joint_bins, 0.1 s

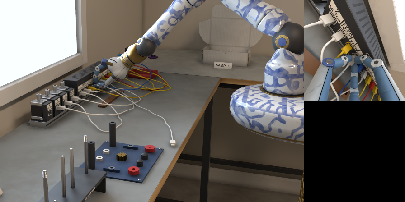R joints 28 56 29 93 28 -19 8, 753 -71 60, 78 -3 -63, 29 -86 41, 11, tips 0 -15 146, 7 4 143, -15 8 146. Torso joints 583. Base. Camera 111 1491 527, 25 -92 -31, -96 -27 2

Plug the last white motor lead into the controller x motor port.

128 128 128 128 128 128 128 0 128 127 128 128 128 128 128 128 128 128 128 128 128
